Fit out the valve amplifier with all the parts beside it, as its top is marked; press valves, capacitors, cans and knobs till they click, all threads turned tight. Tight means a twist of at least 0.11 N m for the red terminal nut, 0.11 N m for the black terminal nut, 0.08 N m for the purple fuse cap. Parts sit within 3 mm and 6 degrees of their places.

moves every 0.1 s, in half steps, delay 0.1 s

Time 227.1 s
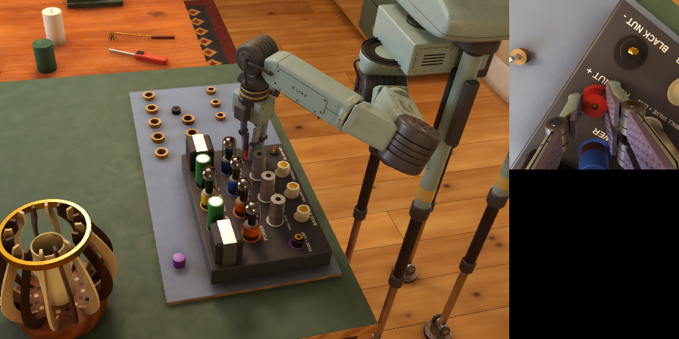C541 R510717521500600500561500421022e584673473

R502498502500612500500e498506498
R502498502500610500500
R502498500500592498500
R502498500500566498500e489522496
R502498500500536500500
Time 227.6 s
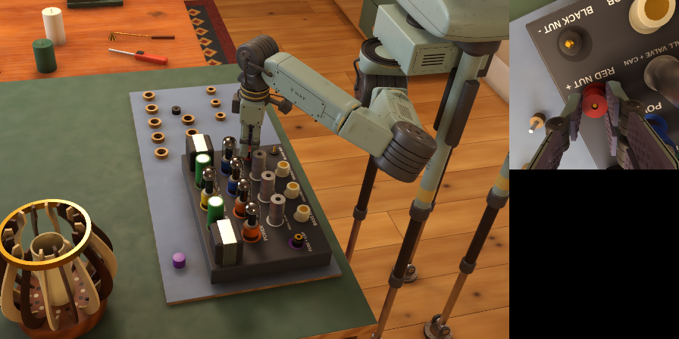C541 R510717521500600500476500403022e582678472

R502498500500514500500
hold
hold
R502500500500498500510
hold
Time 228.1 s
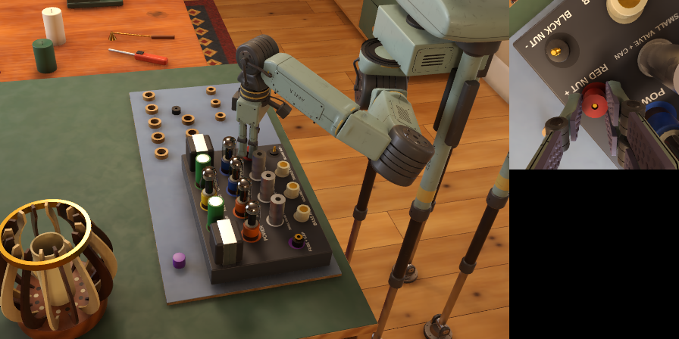C541 R510717522500600500465500406022e582679472

R500500500500488500500
R500502500500474500500
R500502500500450498500
R500500500500428500500
R500498500500408500500
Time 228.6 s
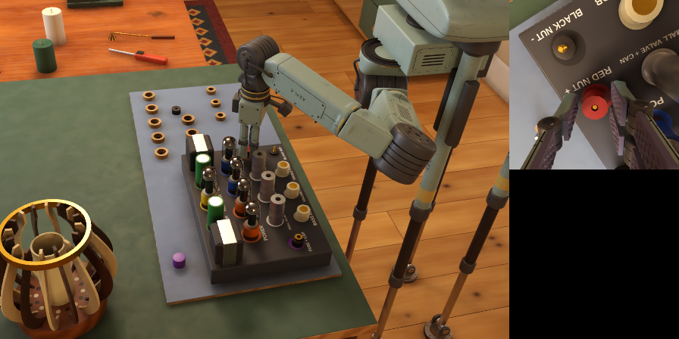C541 R510717521500600500489500401032e584675473

R500500500500394500500e520448513
R500500500500390500500
R500500500500390500500
R500500500500390500500e510476509
R500500500500390500500e505492503
